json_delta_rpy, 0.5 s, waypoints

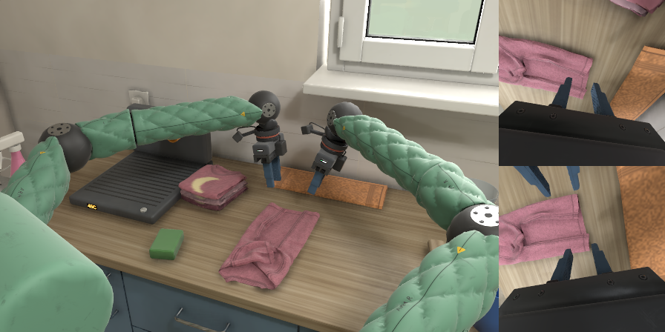R 936 -79 105, -6 30 -95, 100 0 -6, 36. L 926 36 104, -7 -17 -98, 100 -3 -7, 37. Camera -114 -372 744, 80 37 -47, 41 -91 -2

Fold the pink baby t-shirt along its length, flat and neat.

{"right": {"position": {"x": 0.9, "y": 6.6, "z": -0.9}, "rotation": {"roll": 0.1, "pitch": 0.3, "yaw": 0.0}}, "left": {"position": {"x": 12.2, "y": -0.1, "z": -2.4}, "rotation": {"roll": 0.0, "pitch": 0.1, "yaw": 2.0}}}
